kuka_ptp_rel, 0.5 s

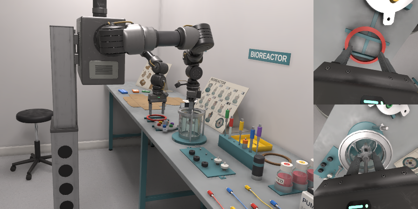R joints 95 -3 -117 82 -64 9 26, 520 -11 154, 1 0 -100, 50 86 1, 36. L joints 86 45 -124 103 -54 -11 61, 448 351 51, 0 0 -100, -99 -10 0, 76. Torso joints 807. Base. Camera -116 -1385 552, 30 92 -24, 95 -30 5

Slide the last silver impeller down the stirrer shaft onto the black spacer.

R: PTP_REL {A1 1.40, A2 0.83, A3 1.25, A4 2.38, A5 -0.81, A6 -0.03, A7 1.30}
R: GRIP(50.0)
L: PTP_REL {A1 0.06, A2 0.33, A3 -0.03, A4 0.78, A5 0.02, A6 -0.57, A7 0.29}
